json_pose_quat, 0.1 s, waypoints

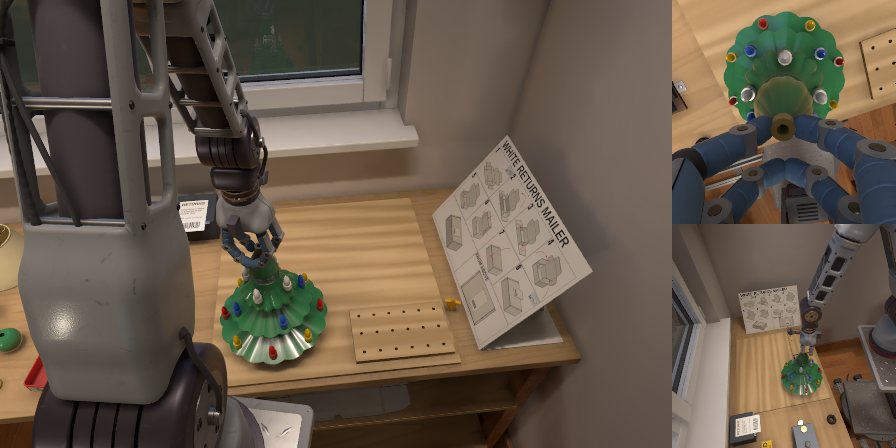R 562 24 284, 0 0 -100, -11 -99 0, 11, tips 18 -13 146, 18 13 146, -18 5 146, -18 -5 145. Base. Camera 68 -199 908, 68 10 -73, 12 -99 -2
{"arm": {"position": [0.562, 0.024, 0.284], "rotation": [0.002, -0.998, 0.055, 0.002], "gripper": 0.011, "thumb": [0.018, -0.013, 0.146], "index": [0.018, 0.013, 0.146], "middle": [-0.018, 0.005, 0.146], "ring": [-0.018, -0.005, 0.145]}, "base": [0.000, 0.000, 0.000]}

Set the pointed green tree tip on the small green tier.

{"arm": {"position": [0.563, 0.023, 0.276], "rotation": [-0.001, -0.999, 0.050, -0.001], "gripper": 0.000, "thumb": [0.018, 0.000, 0.139], "index": [0.018, -0.008, 0.136], "middle": [-0.018, -0.015, 0.135], "ring": [-0.018, 0.015, 0.134]}}
